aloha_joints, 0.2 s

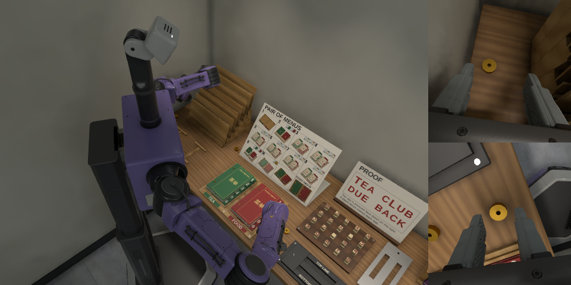R joints 79 64 69 114 50 76 111, 408 -266 45, 0 0 -100, -98 -22 0, 38. L joints 84 21 -53 105 -57 93 -150, 293 668 75, 63 32 -70, 46 -89 0, 62. Torso joints 831. Base. Camera 67 -757 1177, 17 68 -72, 97 -24 0
[1.474, 0.371, -0.932, 1.826, -1.003, 1.619, -2.620, 0.66, 1.376, 1.119, 1.206, 1.996, 0.874, 1.325, 1.946, 0.40, 0.831, 0.000, 0.000, 0.000]

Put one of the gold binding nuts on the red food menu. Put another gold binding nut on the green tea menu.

[1.431, 0.390, -0.880, 1.682, -0.922, 1.475, -2.535, 0.66, 1.375, 1.120, 1.205, 1.997, 0.872, 1.325, 1.947, 0.40, 0.832, 0.000, 0.000, 0.000]
